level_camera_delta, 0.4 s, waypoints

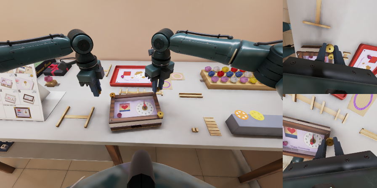R 72 356 407, 1 100 0, 83 -1 55, 22. L -188 351 380, 0 100 1, 7 -1 100, 22. Base. Head 0 44. Camera 458, 0 69 72, 100 0 0

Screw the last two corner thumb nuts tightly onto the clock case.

R494501500500496501478 L546501411500513499478 B500500500
